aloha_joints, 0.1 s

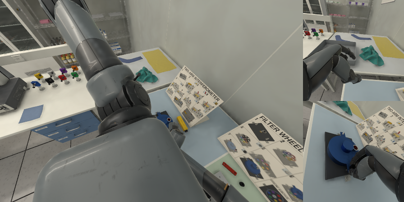R joints 52 1 -105 83 10 -52 78, 306 252 58, -2 0 -100, 63 78 -1, 11, tips 17 33 123, 25 61 124, 6 60 124, -13 41 59. L joints 36 127 -123 122 -24 -48 -134, 217 645 226, 61 22 -76, 34 -94 -1, 37, tips 17 -9 124, 27 -83 125, 6 -44 75, -13 -40 66. Torso joints 872. Base. Head 66 53. Camera 79 67 759, 25 56 -79, 91 -41 0
[0.628, 2.224, -2.141, 2.135, -0.424, -0.843, -2.343, 0.39, 0.017, -0.009, 0.124, 0.027, -0.083, 0.125, 0.006, -0.044, 0.075, -0.013, -0.040, 0.066, 0.907, 0.010, -1.841, 1.457, 0.179, -0.914, 1.354, 0.12, 0.017, 0.033, 0.123, 0.025, 0.061, 0.124, 0.006, 0.060, 0.124, -0.013, 0.041, 0.059, 0.872, 0.000, 0.000, 0.000, 1.150, 0.918]

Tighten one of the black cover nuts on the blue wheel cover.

[0.629, 2.219, -2.141, 2.132, -0.421, -0.844, -2.344, 0.39, 0.017, -0.010, 0.124, 0.027, -0.083, 0.125, 0.006, -0.044, 0.075, -0.013, -0.041, 0.066, 0.778, -0.111, -1.805, 1.353, 0.083, -1.233, 1.656, 0.00, 0.020, 0.053, 0.116, 0.024, 0.050, 0.120, 0.006, 0.051, 0.119, -0.013, 0.041, 0.057, 0.873, 0.000, 0.000, 0.000, 1.150, 0.918]
